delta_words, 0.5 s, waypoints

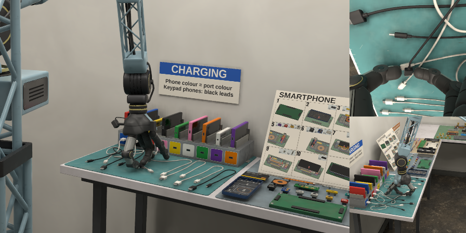R -92 486 1556, 7 99 -9, 49 4 87, 22, tips 0 -24 158, 30 125 157, 0 21 160, -30 124 157. Camera 495, 1 20 98, 100 -5 0

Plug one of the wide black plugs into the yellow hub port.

R right 1 away 1 tipaway 0 close 22t500510496i500497503m500485494r500496504
